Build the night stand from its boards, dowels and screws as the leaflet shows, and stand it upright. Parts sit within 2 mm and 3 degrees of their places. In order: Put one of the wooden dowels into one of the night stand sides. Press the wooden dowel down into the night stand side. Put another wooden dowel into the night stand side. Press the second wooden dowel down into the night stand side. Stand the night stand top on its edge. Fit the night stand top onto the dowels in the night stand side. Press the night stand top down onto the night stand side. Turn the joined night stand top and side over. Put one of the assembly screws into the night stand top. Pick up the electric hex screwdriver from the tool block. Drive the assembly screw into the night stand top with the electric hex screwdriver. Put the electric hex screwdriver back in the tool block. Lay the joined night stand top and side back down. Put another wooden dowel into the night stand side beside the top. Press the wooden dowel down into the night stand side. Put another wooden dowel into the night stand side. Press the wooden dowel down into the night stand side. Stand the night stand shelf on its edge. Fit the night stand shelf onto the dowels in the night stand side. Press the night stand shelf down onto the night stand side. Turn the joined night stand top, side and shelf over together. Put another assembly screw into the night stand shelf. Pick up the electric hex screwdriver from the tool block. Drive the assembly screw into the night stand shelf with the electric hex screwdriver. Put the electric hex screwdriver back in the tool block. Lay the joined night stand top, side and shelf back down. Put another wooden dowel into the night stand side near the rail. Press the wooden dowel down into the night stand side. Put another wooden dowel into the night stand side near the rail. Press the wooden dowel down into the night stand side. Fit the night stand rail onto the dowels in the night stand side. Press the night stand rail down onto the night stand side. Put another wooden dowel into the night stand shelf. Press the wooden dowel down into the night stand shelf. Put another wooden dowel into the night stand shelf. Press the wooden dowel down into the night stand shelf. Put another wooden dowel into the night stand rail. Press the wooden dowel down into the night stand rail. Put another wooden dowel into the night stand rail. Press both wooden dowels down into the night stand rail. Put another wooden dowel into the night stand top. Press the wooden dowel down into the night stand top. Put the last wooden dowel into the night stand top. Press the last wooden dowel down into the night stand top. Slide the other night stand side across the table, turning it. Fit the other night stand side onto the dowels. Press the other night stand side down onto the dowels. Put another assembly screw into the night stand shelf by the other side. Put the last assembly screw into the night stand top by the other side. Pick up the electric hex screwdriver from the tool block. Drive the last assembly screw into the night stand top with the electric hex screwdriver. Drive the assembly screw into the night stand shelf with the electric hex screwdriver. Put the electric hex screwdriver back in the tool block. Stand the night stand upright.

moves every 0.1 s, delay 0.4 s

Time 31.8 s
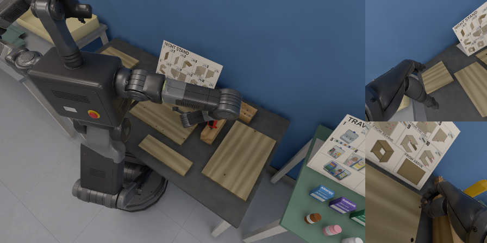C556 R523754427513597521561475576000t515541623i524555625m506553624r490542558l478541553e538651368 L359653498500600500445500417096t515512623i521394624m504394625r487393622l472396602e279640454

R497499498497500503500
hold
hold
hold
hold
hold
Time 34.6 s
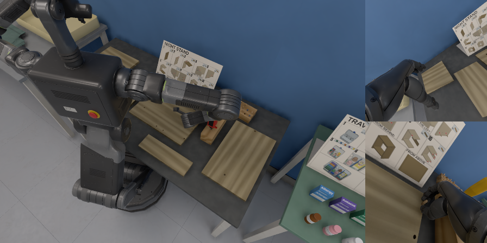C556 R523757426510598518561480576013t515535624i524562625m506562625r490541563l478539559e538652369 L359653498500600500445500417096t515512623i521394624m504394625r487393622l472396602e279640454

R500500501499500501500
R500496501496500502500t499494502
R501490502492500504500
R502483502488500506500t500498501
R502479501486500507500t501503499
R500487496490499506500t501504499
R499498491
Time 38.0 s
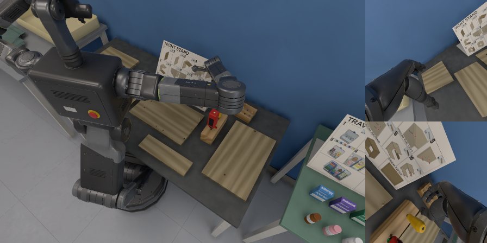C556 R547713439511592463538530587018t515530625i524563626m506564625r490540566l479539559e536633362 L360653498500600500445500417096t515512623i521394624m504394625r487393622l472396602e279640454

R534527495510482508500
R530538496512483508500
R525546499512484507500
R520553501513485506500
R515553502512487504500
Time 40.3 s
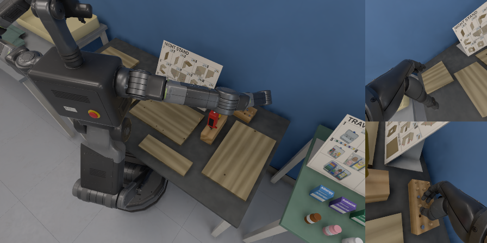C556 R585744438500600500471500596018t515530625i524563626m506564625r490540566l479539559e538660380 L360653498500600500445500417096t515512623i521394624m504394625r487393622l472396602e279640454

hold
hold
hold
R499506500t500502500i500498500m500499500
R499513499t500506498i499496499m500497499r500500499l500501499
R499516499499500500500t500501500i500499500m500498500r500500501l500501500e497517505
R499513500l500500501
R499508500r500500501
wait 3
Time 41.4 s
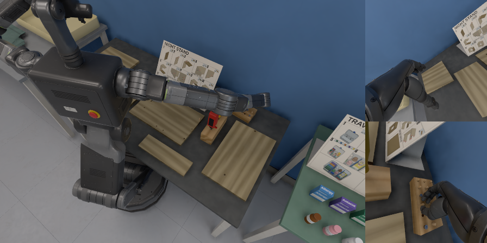C556 R585749437500600500471500596013t515533624i524561625m506561625r490540566l479539559e538663382 L360653498500600500445500417096t515512623i521394624m504394625r487393622l472396602e279640454

Rt500506500i500494500m500495500
hold
Rt500502500i500498500m500499500
Rt500506499i499496499m500497499r500500498l500500499
Rt501508497i499496498m500496498r500500497l501500497
Rr500500497
Rt500505498i500497499r500500497l501500497
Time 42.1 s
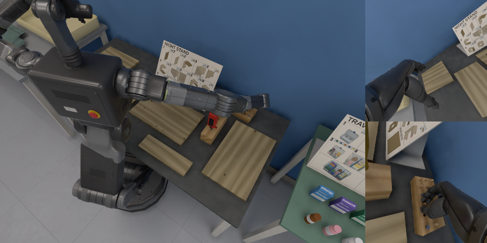C556 R585750437500600500471500596007t515536625i524558626m506558625r490540567l479539560e537666382 L360653498500600500445500417096t515512623i521394624m504394625r487393622l472396602e280640454

Rr500500497l500500497
Rr500500497
Rr500500497l500501498
Rl500501498
R500498500
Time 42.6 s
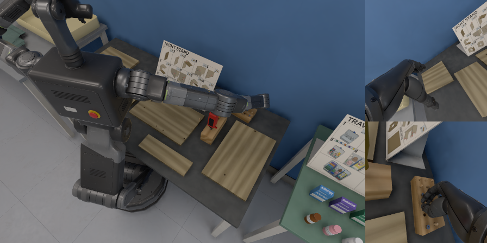C556 R585750437500600499471501596000t516541623i524555625m506555624r490540563l479539557e537666382 L360653498500600500445500417096t515512623i521394624m504394625r487393622l472396602e280640454

R500494500r500501499l500501499
R500487501
R499478501
R498470501r499501499l500501499
R496461500501500502500
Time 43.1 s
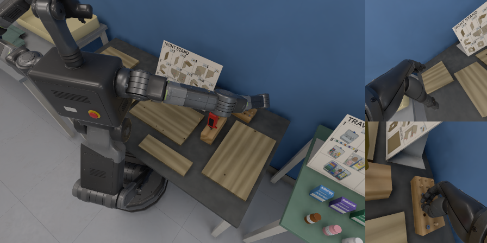C556 R585750437500600499471501596000t515541623i524554625m506555624r490540559l479540553e537666382 L360653498500600500445500417096t515512623i521394624m504394625r487393622l472396602e280640454

R492455500502499506500
R485450500503497511500
R478448500504495516500
R473448499506494518500
R473452497507494518500
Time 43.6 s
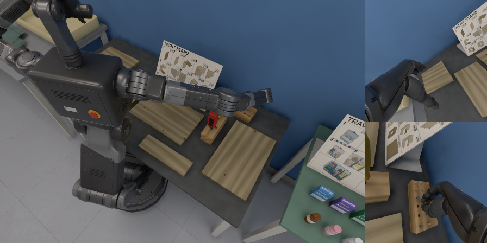C556 R585740437500600500471500596000t515541623i524554625m506555624r490541558l478541552e539658377 L360653498500600500445500417096t515512623i521394624m504394625r487393622l472396602e280640454

R479465497506495514500
R487480498504497509500
R491490499503498505500
R493492499502499504500
R493491499502499504500
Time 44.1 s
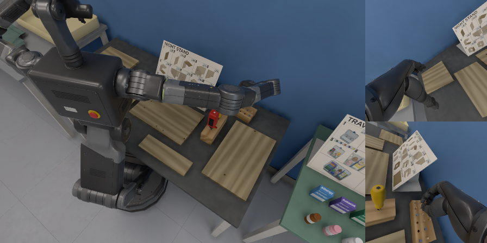C556 R574716437476597507466485593000t515541623i524554625m506555624r490541558l478542552e539647371 L360653498500600500445500417096t515512623i521394624m504394625r487393622l472396602e280640454

R493490499502499504500
R493491498502498504500
R493491499502498504500
R493491499502498503500
R493490499502499503500
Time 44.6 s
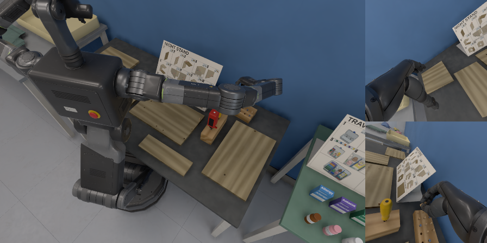C556 R569709436466593511465477591000t515541623i524554625m506555624r490541558l478542552e539645370 L360653498500600500445500417096t515512623i521394624m504394625r487393622l472396602e280640454

R493491498502499503500
R492491498502499504500
R492492498503499503500
R492492498503499503500
R492493498503498503500
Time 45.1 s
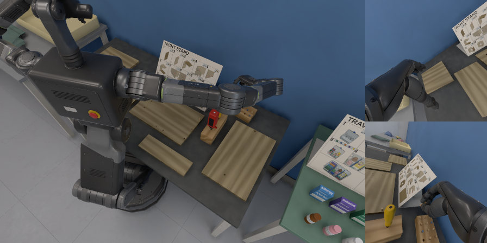C556 R566705436461591513464472589000t515541623i524554625m506555624r490541558l478542552e538643369 L360653498500600500445500417096t515512623i521394624m504394625r487393622l472396602e280640454

R492492498502498504500
R492492498502499504500
R492492498502499503500
R492492498503499503500
R485488494505498506500
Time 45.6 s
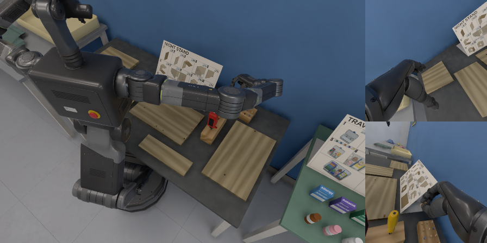C556 R563701434455588516464466587000t515541623i524554625m506555624r490541558l478542552e538644365 L360653498500600500445500417096t515512623i521394624m504394625r487393622l472396602e280640454

R473481488510496510500
R461478481514495512500
R454480476516496512500
R450486472516498510500e467538448
R448492470515500508500e458548448
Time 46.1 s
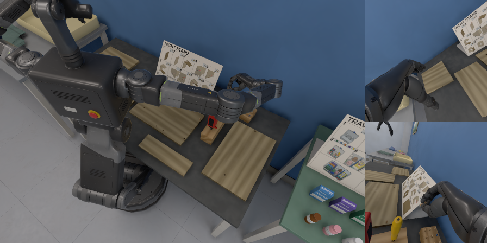C556 R558697433449584520464459584000t515541623i524554625m506555624r490541558l478542552e536646361 L360653498500600500445500417096t515512623i521394624m504394625r487393622l472396602e280640454

R446499470513502505500e448556452
R447506470509503502500e443547456
R448513471505505498500
R451520471501507496500e444509459
R455526473497508493500e447494461
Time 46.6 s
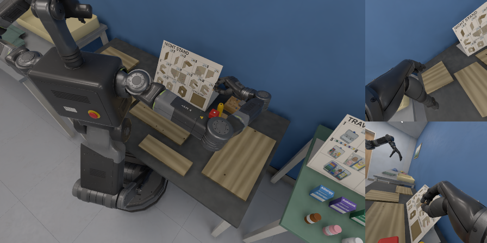C556 R536689422435567536469434569000t515541623i524554625m506555624r490541558l478542552e523661339 L360653498500600500445500417096t515512623i521394624m504394625r487393622l472396602e280640454

R460531475493508491500e458470463
R465535479490508489500e475445469
R472537482487507487500e489436478
R478539486486507487500e496445488
R483540489485506486500e496462493
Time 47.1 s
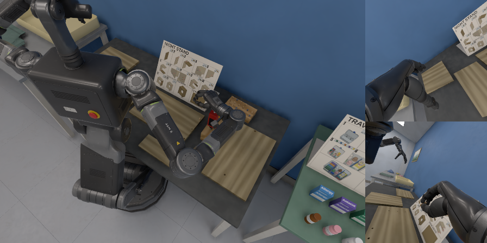C556 R512697408441567546473430566000t515541623i524554625m506555624r490541558l478542552e497673319 L359653498500600500445500417096t515512623i521394624m504394625r487393622l472396602e280640454

R488539491485506486500e499475498
R493539493485505486500e509476503
R496539495485505486500e520475509
R498540496484504486500e527480514
R500539497485504487500e531486518
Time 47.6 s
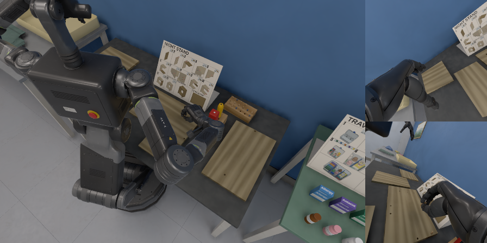C556 R499716400462585536470451582000t515541623i524554625m506555624r490541558l478542552e490650310 L359653498500600500445500417096t515512623i521394624m504394625r487393622l472396602e280640454

R502537498486504487500e536488523
R503536499487504488500e541491529
R504533500489503489500e544494536
R503526501493502492500e537497533
R502518500496501496500e522502521
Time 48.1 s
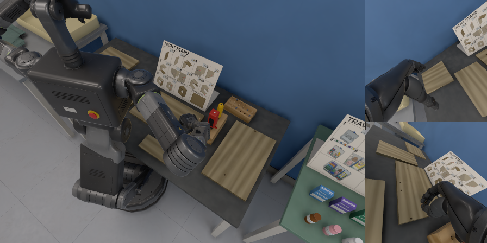C556 R498736396485598515469481593000t515541623i524554625m506555624r490541558l478542552e500641315 L359653498500600500445500417096t515512623i521394624m504394625r487393622l472396602e280640454

R501510500
hold
hold
hold
hold
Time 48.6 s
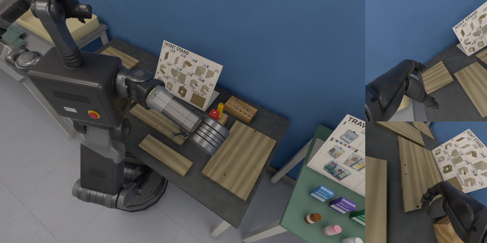C556 R500750395499600500471500596000t515541623i524554625m506555624r490541558l478542552e517639329 L360653498500600500445500417096t515512623i521394624m504394625r487393622l472396602e280640454

hold
hold
hold
hold
hold
